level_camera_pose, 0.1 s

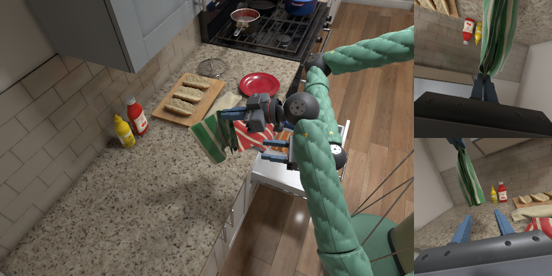R 139 733 550, -98 1 22, 22 0 98, 50. L 10 556 552, -90 31 30, -32 0 -95, 5. Base. Camera 1366, -6 76 64, 100 8 0
R535683388402501522522500598050 L503639388410531530468500405005 B500500500

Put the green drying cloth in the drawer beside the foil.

R533683388403500525525500597050 L502639389408531525474500403003
